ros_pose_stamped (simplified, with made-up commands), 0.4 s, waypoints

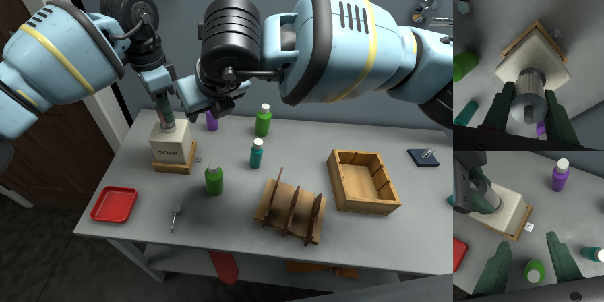R 551 -14 223, 46 19 -87, 39 -92 1, 43. L 616 75 179, -3 -7 -100, 93 36 -5, 34. Base. Head -8 50. Camera 192 -11 523, 64 -9 -77, -14 -99 0
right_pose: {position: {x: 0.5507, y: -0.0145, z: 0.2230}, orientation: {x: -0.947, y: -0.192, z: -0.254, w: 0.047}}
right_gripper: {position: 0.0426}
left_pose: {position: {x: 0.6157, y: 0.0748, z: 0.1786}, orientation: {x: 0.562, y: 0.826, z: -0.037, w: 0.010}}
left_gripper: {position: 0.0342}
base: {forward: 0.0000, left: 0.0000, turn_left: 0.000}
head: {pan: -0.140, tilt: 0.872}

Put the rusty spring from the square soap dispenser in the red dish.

right_pose: {position: {x: 0.5506, y: -0.0144, z: 0.2230}, orientation: {x: -0.947, y: -0.191, z: -0.254, w: 0.047}}
left_pose: {position: {x: 0.6157, y: 0.0758, z: 0.1911}, orientation: {x: 0.563, y: 0.827, z: -0.013, w: 0.004}}
left_gripper: {position: 0.0005}
base: {forward: 0.0000, left: -0.0002, turn_left: 0.000}
